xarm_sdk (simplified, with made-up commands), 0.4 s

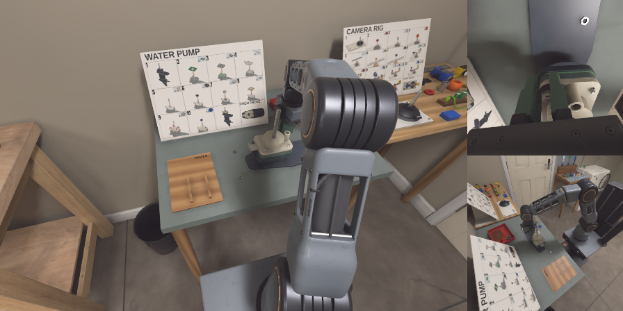R 509 -154 98, -2 3 -100, -99 -16 2, 15. Base. Head -14 49. Camera 16 147 590, 64 -16 -75, -25 -97 0
arm.set_servo_cartesian([508.6, -153.8, 98.3, 179.1, 1.9, -81.0])
arm.set_gripper_position(136)
base.move(0.0, 0.0, 0.0)
head.move(-14.3, 48.6)

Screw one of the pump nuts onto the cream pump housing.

arm.set_servo_cartesian([518.7, -148.0, 98.3, 180.7, 1.6, -34.8])
